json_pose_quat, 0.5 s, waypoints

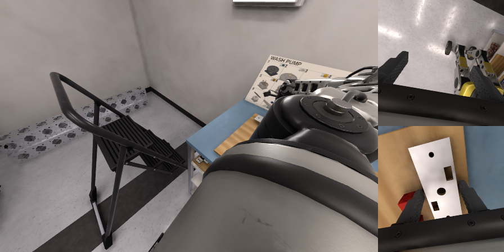R 68 -728 32, 0 0 -100, -14 -99 0, 63. L 288 365 387, 0 0 -100, 0 -100 0, 110. Base. Head -51 45. Camera 92 -63 501, 45 -55 -70, -77 -63 0
{"right": {"position": [0.068, -0.728, 0.032], "rotation": [0.000, -0.997, 0.072, -0.001], "gripper": 0.063}, "left": {"position": [0.288, 0.365, 0.387], "rotation": [0.000, 1.000, 0.001, 0.000], "gripper": 0.110}, "base": [0.000, 0.000, 0.000], "head": [-0.885, 0.781]}

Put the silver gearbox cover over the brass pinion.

{"right": {"position": [0.068, -0.729, 0.056], "gripper": 0.046}}
